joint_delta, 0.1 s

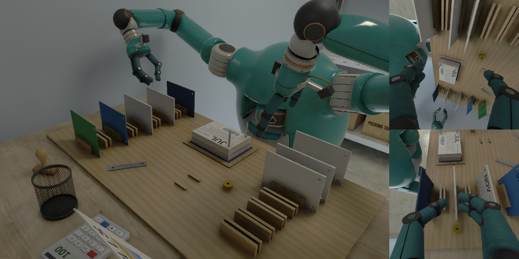R joints 112 127 -75 114 150 -85 14, 345 -342 155, 0 65 -76, 100 1 0, 21, tips 0 -22 145, 12 15 146, -12 16 146. L joints 135 84 -73 107 -40 97 70, 386 174 214, -22 -32 -92, 96 9 -26, 115, tips 0 67 145, 12 -65 147, -12 -65 147. Torso joints 375. Base. Camera 962 488 512, -62 -62 -48, -71 70 2

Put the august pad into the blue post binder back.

R500499501501499500502488t500511497i500494498m500494498 L500500500500500500500501t500500500i500500500m500500500
